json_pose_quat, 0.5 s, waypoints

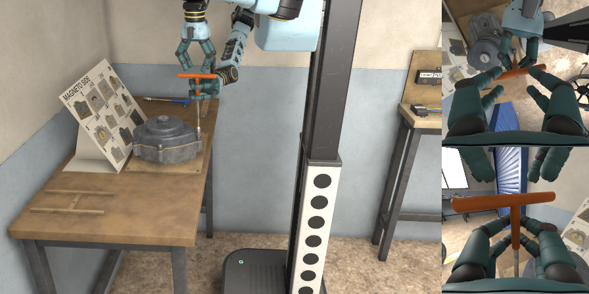R 304 10 1094, 40 92 3, 92 -40 -1, 0, tips 19 -8 131, 19 5 131, -19 7 131, -19 -6 131. L 300 -1 1176, -1 1 -100, -97 24 1, 40, tips 19 28 131, 19 -28 131, -19 -28 131, -19 28 131. Base. Camera 155 1162 1520, 5 -88 -47, -100 -6 0
{"right": {"position": [0.304, 0.010, 1.094], "rotation": [0.397, -0.583, -0.379, -0.600], "gripper": 0.000, "thumb": [0.019, -0.008, 0.131], "index": [0.019, 0.005, 0.131], "middle": [-0.019, 0.007, 0.131], "ring": [-0.019, -0.006, 0.131]}, "left": {"position": [0.300, -0.001, 1.176], "rotation": [0.002, 0.617, -0.787, -0.006], "gripper": 0.040, "thumb": [0.019, 0.028, 0.131], "index": [0.019, -0.028, 0.131], "middle": [-0.019, -0.028, 0.131], "ring": [-0.019, 0.028, 0.131]}, "base": [0.000, 0.000, 0.000]}

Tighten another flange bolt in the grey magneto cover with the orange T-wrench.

{"right": {"position": [0.305, 0.010, 1.093], "rotation": [0.396, -0.583, -0.384, -0.596], "thumb": [0.019, -0.005, 0.130], "index": [0.019, 0.001, 0.129], "middle": [-0.019, 0.004, 0.129], "ring": [-0.019, -0.002, 0.129]}, "left": {"rotation": [0.003, 0.960, -0.279, 0.000], "gripper": 0.041}, "base": [0.001, 0.000, 0.000]}
